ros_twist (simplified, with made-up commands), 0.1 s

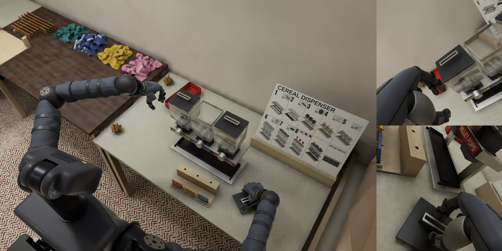R 587 -325 41, 1 0 -100, 59 80 1, 25, tips 15 26 124, 23 66 125, 6 66 125, -10 40 66, -21 39 59. L 592 156 417, 4 -2 -100, -100 3 -4, 35, tips 16 -21 124, 24 -71 125, 7 -72 125, -10 -40 66, -21 -39 59. Base. Camera -22 -472 1337, 50 38 -78, 56 -83 -5

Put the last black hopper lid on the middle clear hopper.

right_twist: {linear: {x: 0.003, y: -0.003, z: -0.011}, angular: {x: 0.00, y: 0.00, z: 0.00}}
right_gripper: {position: 0.021}
right_thumb: {thumb_x: 0.000, thumb_y: 0.012, thumb_z: 0.000}
right_index: {index_x: 0.000, index_y: 0.043, index_z: 0.000}
right_middle: {middle_x: 0.000, middle_y: 0.043, middle_z: 0.001}
right_ring: {ring_x: 0.000, ring_y: 0.000, ring_z: 0.000}
right_little: {little_x: 0.000, little_y: 0.000, little_z: 0.000}
left_twist: {linear: {x: 0.000, y: 0.000, z: 0.000}, angular: {x: 0.00, y: 0.00, z: 0.00}}
left_gripper: {position: 0.035}
left_thumb: {thumb_x: 0.000, thumb_y: 0.000, thumb_z: 0.000}
left_index: {index_x: 0.000, index_y: 0.000, index_z: 0.000}
left_middle: {middle_x: 0.000, middle_y: 0.000, middle_z: 0.000}
left_ring: {ring_x: 0.000, ring_y: 0.000, ring_z: 0.000}
left_little: {little_x: 0.000, little_y: 0.000, little_z: 0.000}
cmd_vel: {linear: {x: 0.000, y: 0.000}, angular: {z: 0.00}}
